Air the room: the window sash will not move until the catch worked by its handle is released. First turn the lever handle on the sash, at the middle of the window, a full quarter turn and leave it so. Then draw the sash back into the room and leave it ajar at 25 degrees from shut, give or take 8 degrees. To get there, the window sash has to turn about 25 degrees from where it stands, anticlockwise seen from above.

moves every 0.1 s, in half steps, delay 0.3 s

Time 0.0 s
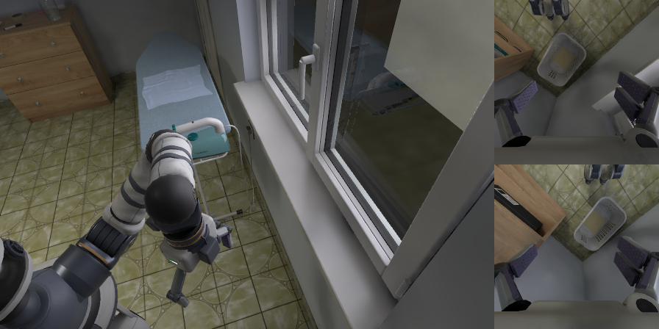C547 R412640211500600500547500588120e352611197 L463638308500600500547500588120e442611365

hold
L513502509497500494500
L531502525494502487500
L554504546487502477500
L572502564484500470500
L580500579482498466500
L579496587482496464500
L571492592479494462500
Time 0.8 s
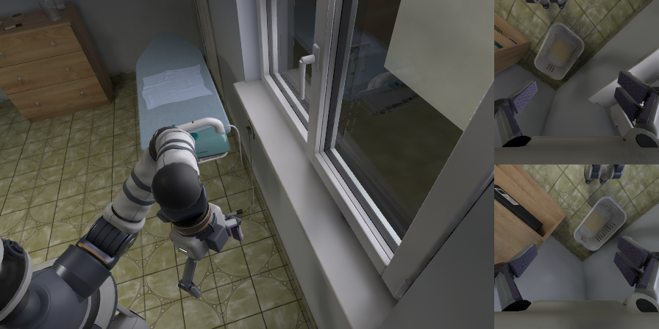C547 R412640211500600500547500588120e352611197 L472639315512599493548500588120e443616373

L566490597480490464500e497580575
L560486602482488466500e498584565
L555484606484486468500e494582555
L545480610484484470500e489574548
L539478612485480472500e487566540
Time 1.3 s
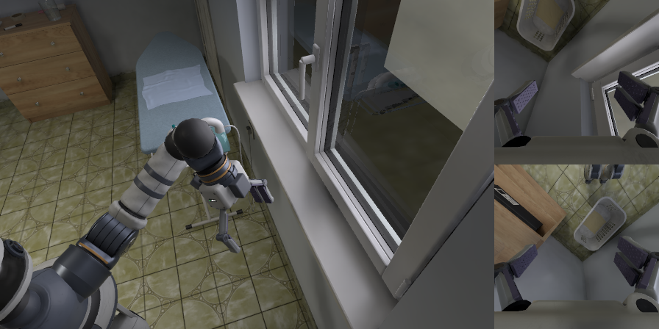C547 R412640211500600500547500588120e352611197 L487638335538590480544502590120e442629389

L534474617487478473500e484556534
L530476617489476475500e479548531
L524474616491476477500
L520472617493474477500
L516472617495472478500
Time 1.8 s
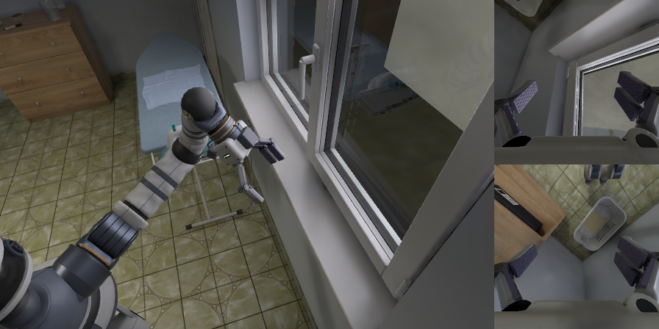C547 R412640211500600500547500588120e352611197 L497633361560576475533505594120e440646400

L514470617496470480500
L514470617498470482500
L512470619500468482500
L512472619502466484500
L510472620504464483500
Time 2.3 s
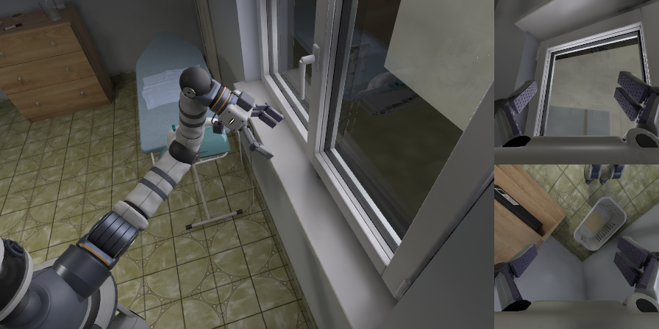C547 R412640211500600500547500588120e352611197 L502626388576563485513507599120e435652405

L512472619506462485500
L512472619510462485500
L511474608511464487500e508496497
L509480592511468489500e507498495
L507488560509478493500
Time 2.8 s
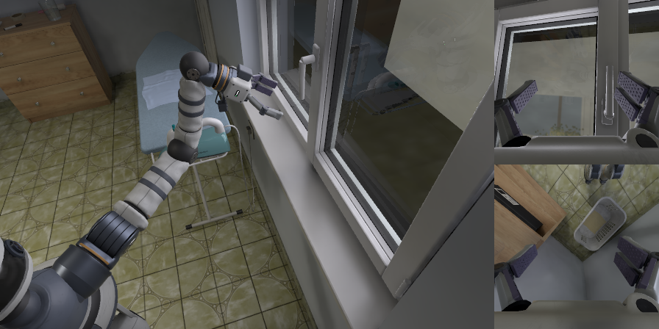C547 R412640211500600500547500588120e353611197 L505620416584554508488505599120e434652406

L505492530505488495500
hold
hold
hold
L521508504500498500464
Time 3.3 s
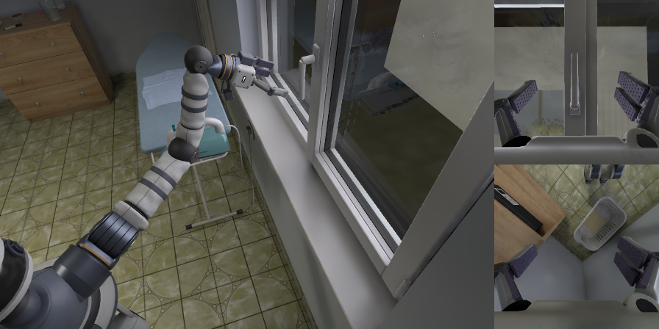C547 R412640211500600500547500588120e353611197 L506616432584547525471500596120e435651405

L541514507500498500460
L557522509502500500460
L560524511502500500460
L554524512
L548522513500500498460
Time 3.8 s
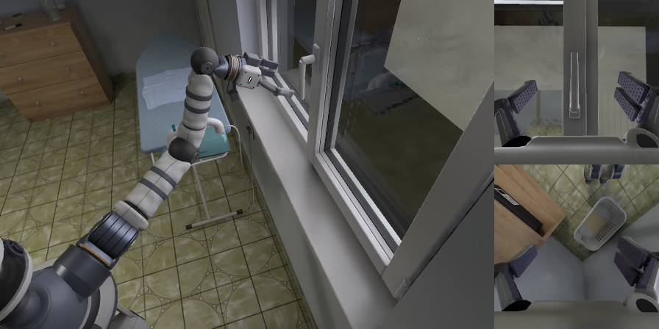C547 R412640211500600500547500588120e353611197 L511618433584547527470500595120e435651404

L535516510500500498468
L523512507
hold
hold
hold
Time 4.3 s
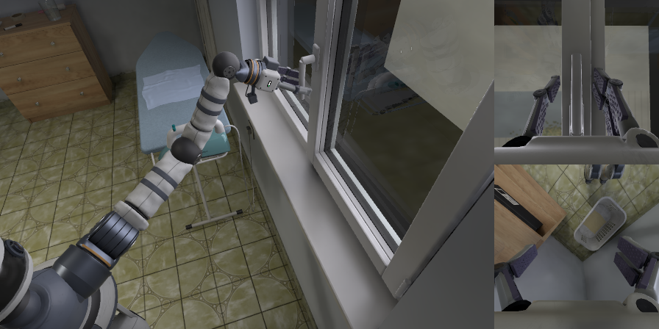C547 R412640211500600500547500588120e352611197 L523623436584547526470500595051e438650403

L500500500500500500460
L500500500500500500460
L500500500500500500461
hold
hold
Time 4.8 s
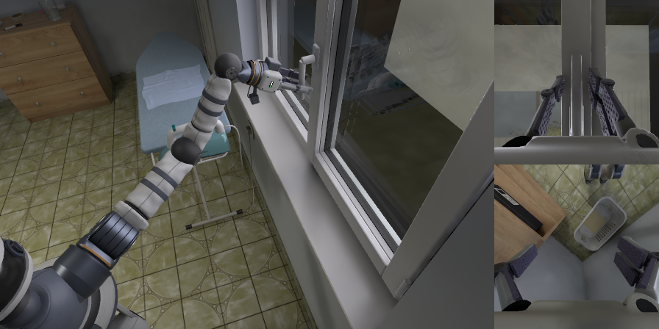C547 R412640211500600500547500588120e353611197 L523623436584547527470500595016e438650403

hold
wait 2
L503500492492500497500
L506498481481500494500
L511496471467500490500
L515494458454502485500
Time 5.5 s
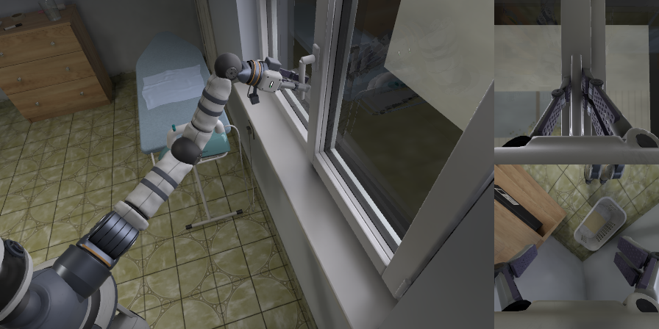C547 R412640211500600500547500588120e353611197 L523623436584547527470500595016e438650403

L518490452446504482500
L518484450446504482500
L518480450448504482500
L518476450448504482500
L516472450450504482500
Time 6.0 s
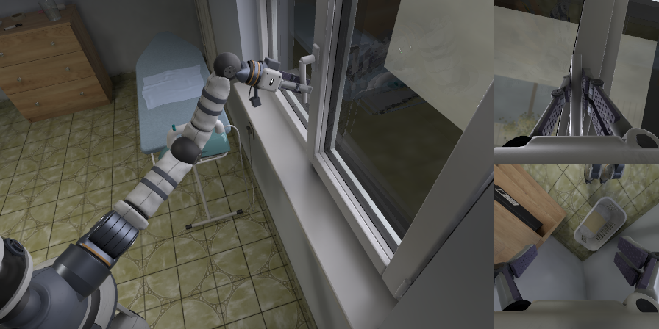C547 R412640211500600500547500588120e353611197 L524623431588545516469528591016e438650403

L517468452449504480500
L515464456449504480500
L515462458449504480500
L513458460451504480500
L514456464451504478500
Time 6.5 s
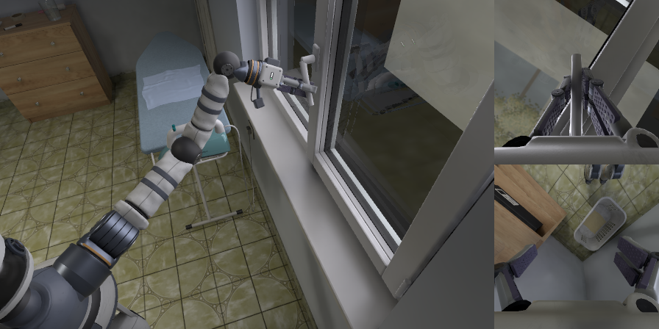C547 R412640211500600500547500588120e353611197 L526620426592540503473558577016e438650403

L512452466451504478500
L513450470451504478500
L511448475451502478500
L509446477451502476500
L508444481451500476500
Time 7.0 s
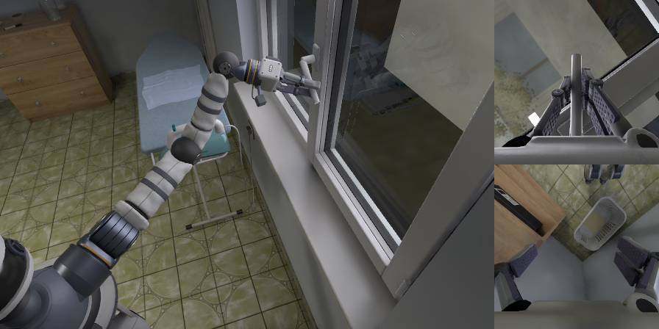C547 R412640211500600500547500588120e352611197 L528615421596527489481585549016e437651403

L506444485453500475500
L505442489453498475500
L505440493453498475500
L504442496459498477500
R498500498 L498500498504500502500
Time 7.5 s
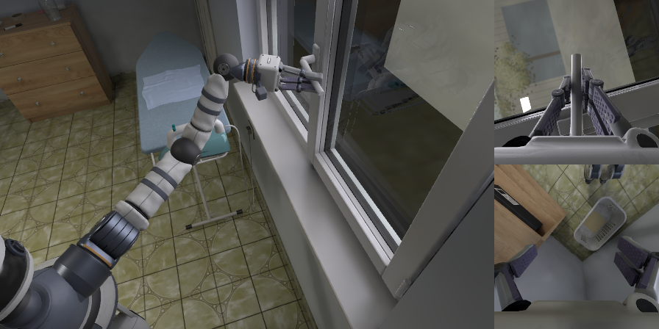C547 R412640211500600500547500588120e352611197 L528608418598512482491598516016e436653405

L498512498519500506500
hold
hold
hold
L496512496506498499500
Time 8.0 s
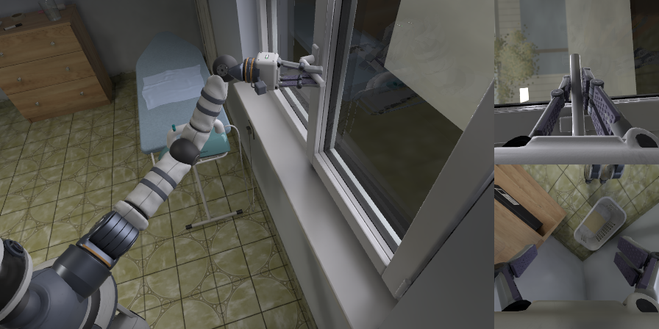C547 R412640211500600500547500588120e352611197 L528605418598506481495600505017e435654405

L481510490502494496500
L457510477500488496500
L438510467504484502500
L427510460506482503500
L428510456506484503500
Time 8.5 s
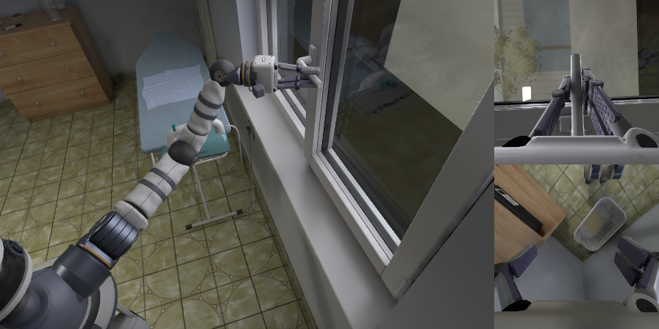C547 R412640211500600500547500588120e353611197 L525605417599502485499600503016e433657407

L432512456506484503500
L436512453506484503500
L438512451506484503500
L440512449505484505500
L441512446505484505500
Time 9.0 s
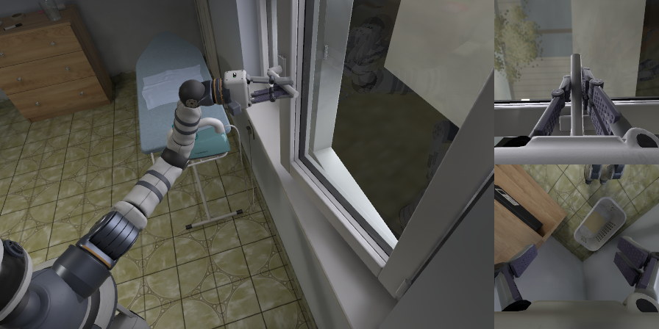C547 R412640211500600500547500588120e353611197 L508605407600500504500600503016e423666412

L445514446505484505500
L456514453505486505500
L470514465505490505500
L488514483
hold
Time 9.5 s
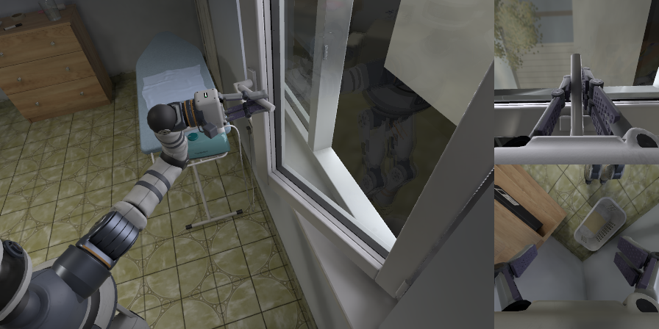C547 R412640210500600500547500588120e353611197 L491605393598499522501600503016e424665412

hold
L506514501503502508534
hold
hold
hold
hold
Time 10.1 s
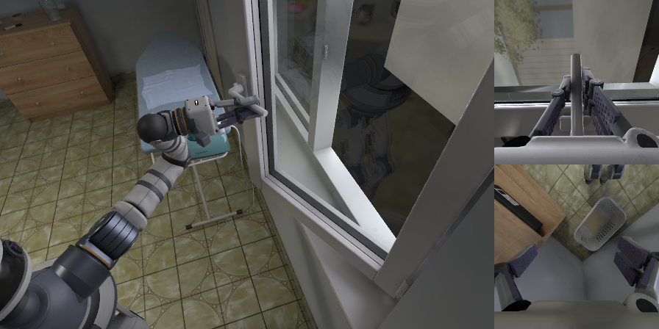C547 R412640210500600500547500588120e352611197 L489605391597498524501600504016e425664411

hold
hold
hold
L498500500500500500534
R502502500 L488500497
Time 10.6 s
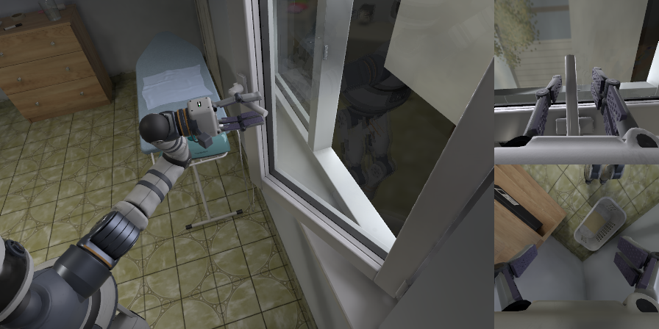C547 R412640211500600500547500588120e352611197 L489607391597501524498600505050e425664411

L471500493500500500540
L450500488500500500537
L440500487
L436500487500502502500
L440500489
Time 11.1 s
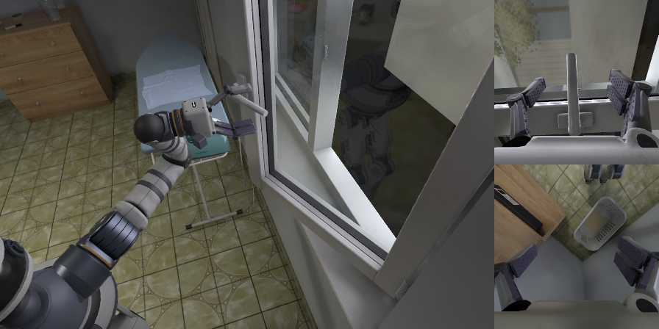C547 R412640211500600500547500588120e352611197 L486607390597501523498600505107e425664411

L451500492500502502500
L463500494500502500500
L481500496
hold
L500500498
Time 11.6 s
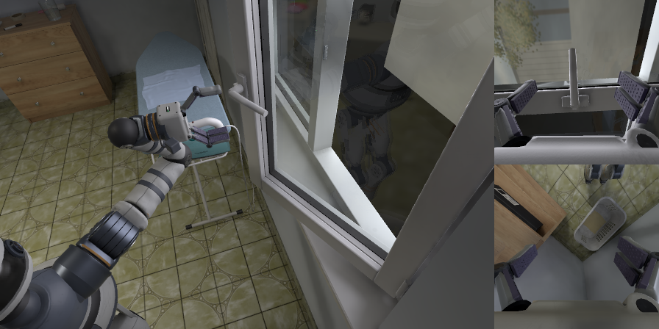C547 R412640211500600500547500588120e352611197 L472607388597501522498600505120e426662411

L500500500
hold
hold
hold
hold
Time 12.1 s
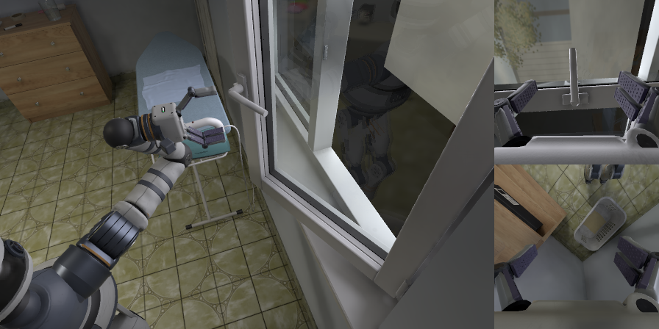C547 R412640211500600500547500588120e352611197 L470606387598501522498600505120e426662411

hold
hold
hold
hold
hold
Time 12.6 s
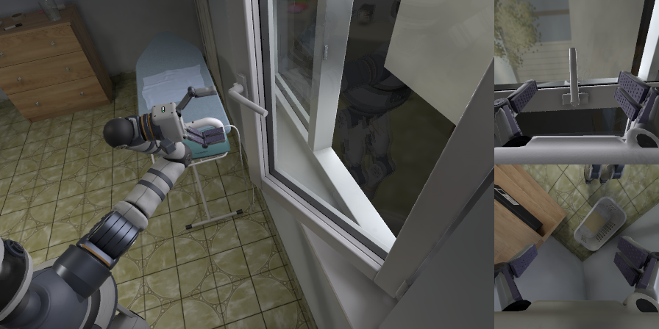C547 R412640211500600500547500588120e352611197 L470606387598501522498600505120e426662411

done
